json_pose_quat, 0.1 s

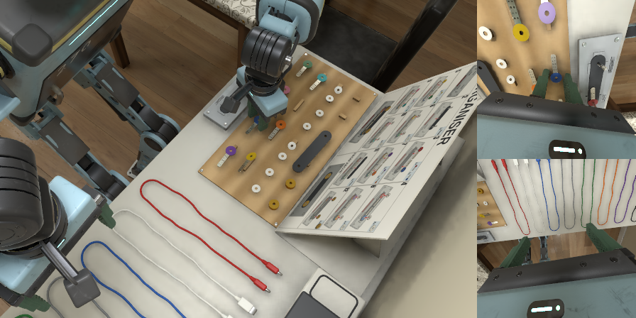R 425 -345 272, 0 1 -100, 0 -100 -1, 110. L 437 101 18, 0 -1 -100, -90 44 0, 29. Base. Camera 660 -363 813, -23 40 -89, 84 53 2
{"right": {"position": [0.425, -0.345, 0.272], "rotation": [0.004, -1.000, -0.001, -0.001], "gripper": 0.110}, "left": {"position": [0.437, 0.101, 0.018], "rotation": [0.003, 0.528, -0.849, 0.003], "gripper": 0.029}, "base": [0.000, 0.000, 0.000]}

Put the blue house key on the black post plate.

{"left": {"position": [0.437, 0.101, 0.019], "gripper": 0.016}}
